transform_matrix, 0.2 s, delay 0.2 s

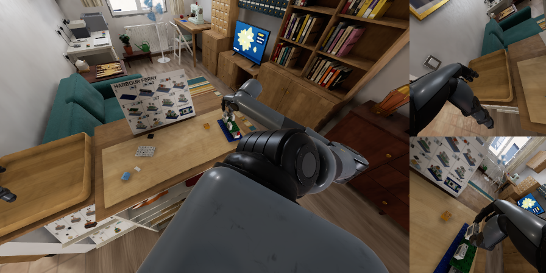R 295 -617 163, 3 -1 -100, 81 -59 3, 15, tips 17 24 123, 25 66 125, 6 45 63, -14 43 56. L 597 107 312, 0 0 -100, -100 0 0, 96, tips 17 13 122, 29 -106 123, 6 -107 125, -18 -107 121. Base. Head -58 51. Camera 91 -65 657, 34 -53 -78, -85 -53 0
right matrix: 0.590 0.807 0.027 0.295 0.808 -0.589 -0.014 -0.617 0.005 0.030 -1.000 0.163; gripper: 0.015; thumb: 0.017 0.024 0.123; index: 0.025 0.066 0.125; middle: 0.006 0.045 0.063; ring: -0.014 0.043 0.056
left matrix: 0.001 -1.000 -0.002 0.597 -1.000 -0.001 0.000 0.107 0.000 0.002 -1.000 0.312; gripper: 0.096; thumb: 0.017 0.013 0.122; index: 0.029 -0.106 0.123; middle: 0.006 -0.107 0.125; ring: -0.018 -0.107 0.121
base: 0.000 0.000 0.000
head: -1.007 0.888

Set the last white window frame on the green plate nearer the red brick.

right matrix: 0.770 0.638 0.019 0.235 0.639 -0.769 -0.025 -0.646 -0.002 0.031 -1.000 0.130; gripper: 0.000; thumb: 0.021 0.041 0.119; index: 0.024 0.050 0.120; middle: 0.006 0.045 0.064
left matrix: 0.001 -1.000 -0.001 0.597 -1.000 -0.001 0.000 0.107 0.000 0.001 -1.000 0.312
